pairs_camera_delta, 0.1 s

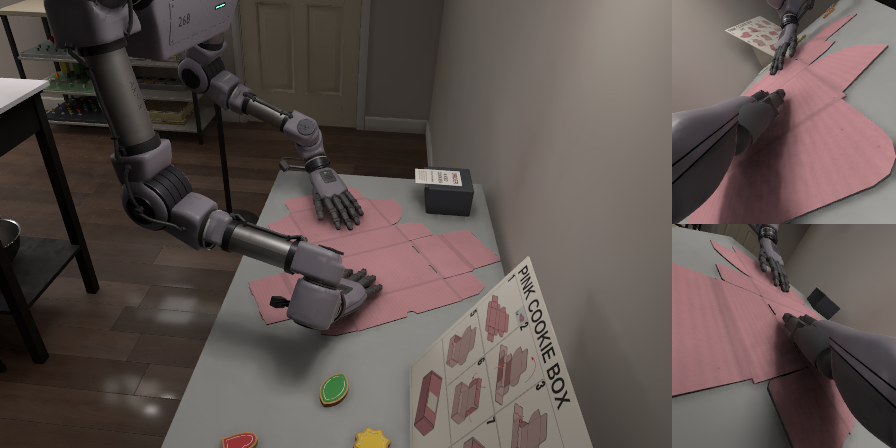R 7 189 1053, 8 69 72, 40 -69 61, 32, tips 55 104 75, 30 144 95, 5 157 98, -20 146 96, -44 123 85. L -20 -2 1336, 10 92 37, -43 -29 85, 32, tips 55 -104 75, 30 -144 94, 5 -156 99, -20 -146 96, -44 -122 85. Base. Camera 1506, 2 -83 -56

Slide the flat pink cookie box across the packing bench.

R: position x=-32 y=+3 z=+3 rotation rx=-1.5 ry=+3.2 rz=+3.1 grip=-2 thumb thumb_x=+0 thumb_y=+0 thumb_z=+0 index index_x=+0 index_y=-3 index_z=+3 middle middle_x=+0 middle_y=-1 middle_z=-1 ring ring_x=+1 ring_y=-4 ring_z=+5 little little_x=+0 little_y=+1 little_z=-1 | L: position x=+0 y=+2 z=+6 rotation rx=+1.4 ry=+3.4 rz=+4.0 grip=-15 thumb thumb_x=+0 thumb_y=+0 thumb_z=+0 index index_x=+0 index_y=+2 index_z=+4 middle middle_x=+0 middle_y=+7 middle_z=+8 ring ring_x=+0 ring_y=+3 ring_z=+4 little little_x=+0 little_y=+1 little_z=+0 | base forward=+0 left=+0 turn_left=+0.0
